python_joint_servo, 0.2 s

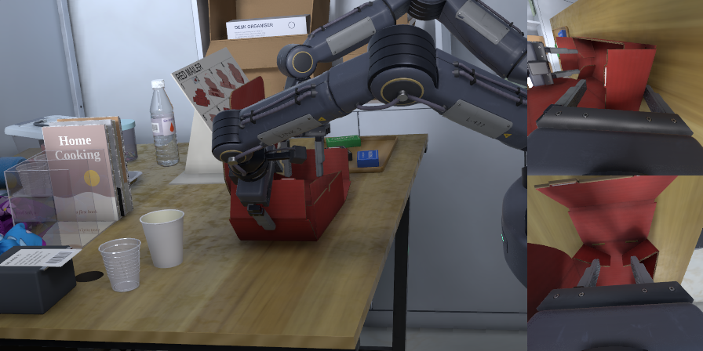R joints -4 49 19 72 -32 68 -56, 570 -88 826, 1 7 -100, -100 5 -1, 56. L joints 23 51 29 69 6 68 -8, 579 131 841, -4 -73 -68, 3 68 -74, 104. Torso joints 387. Base. Camera 160 1603 1296, 27 -93 -26, -96 -25 -10
right.servo_j([-0.069, 0.858, 0.324, 1.254, -0.556, 1.191, -0.984])
right.gripper.move(0.056)
left.servo_j([0.396, 0.892, 0.500, 1.202, 0.097, 1.180, -0.139])
left.gripper.move(0.104)
torso.move(0.387)
base.move(0.000, 0.000, 0.000)

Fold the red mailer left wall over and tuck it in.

right.servo_j([-0.068, 0.866, 0.324, 1.253, -0.554, 1.191, -0.986])
left.servo_j([0.424, 0.912, 0.552, 1.201, 0.167, 1.190, -0.157])
base.move(0.000, 0.000, -0.001)
